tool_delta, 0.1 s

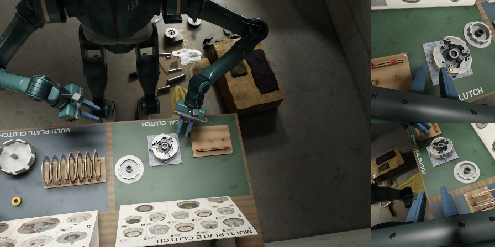R -188 1011 430, 67 75 -1, -1 -1 -100, 29. L 131 1124 416, -20 77 -61, -95 -1 31, 24. Base. Camera 2036, 12 92 37, 99 -13 0

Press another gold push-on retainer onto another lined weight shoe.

R500500500 L482454490505501493500
